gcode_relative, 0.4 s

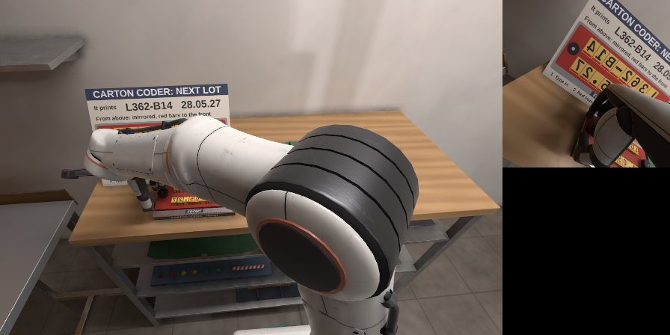R 507 403 37, -5 0 -100, 100 1 -5, 20, tips 24 38 154, 24 95 156, 9 62 105, -14 57 94, -30 56 84. Base. Camera 24 154 592, 73 -5 -68, -7 -100 0

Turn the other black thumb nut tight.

G91 G1 X11.8 Y-44.0 Z-0.1 A0.0 B0.0 C0.0 S19.4
